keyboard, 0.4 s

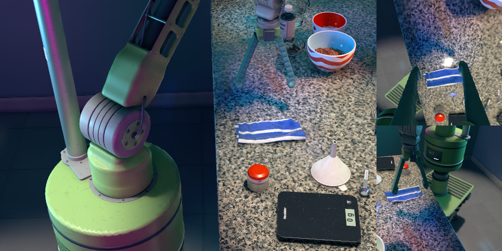R 194 1193 1613, 0 100 0, 100 0 -1, 140. Camera 2232, -3 64 76, 100 4 0

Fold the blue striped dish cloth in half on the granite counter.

esc
